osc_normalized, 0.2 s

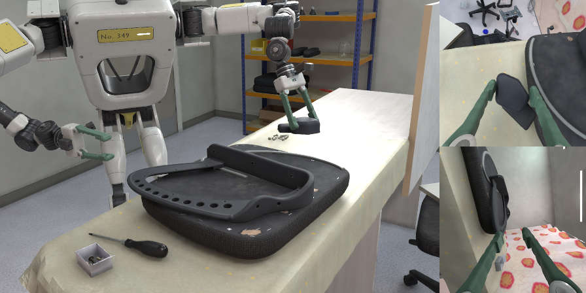R 655 -148 157, 76 65 0, 2 -2 100, 45. L 683 488 159, 48 15 -87, 29 -96 -1, 78. Camera 1885 -187 580, -90 28 -34, 31 95 -4

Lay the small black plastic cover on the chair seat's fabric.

[0.000, -0.001, 0.000, 0.000, 0.000, 0.000, 0.28, 0.173, -0.238, 0.000, -0.010, 0.005, -0.121, -0.21]
